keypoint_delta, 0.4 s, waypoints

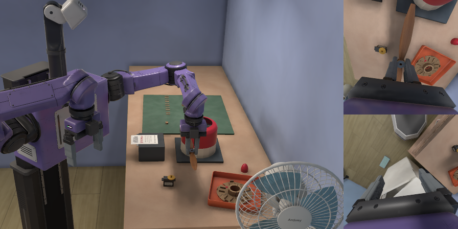R -230 665 1043, 0 100 0, 57 0 82, 94. L 102 855 1378, 0 100 0, 100 0 6, 21. Base. Camera 1803, 1 45 89, 100 -3 0

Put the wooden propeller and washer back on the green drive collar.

R500500501500500499500500499 L518451596495500500505500502 B500500500
